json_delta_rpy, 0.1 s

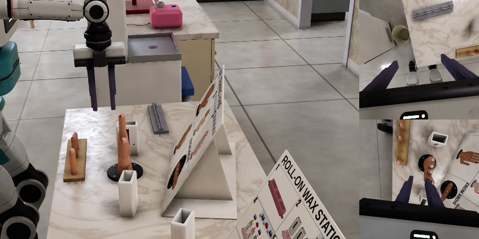R 464 -484 228, 1 0 -100, 100 4 1, 36. L 440 -4 276, 0 0 -100, 0 -100 0, 128. Base. Camera 559 -1841 802, 7 91 -42, 100 -8 -1

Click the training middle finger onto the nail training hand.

{"right": {"position": {"x": -18.1, "y": 2.9, "z": -11.7}}}
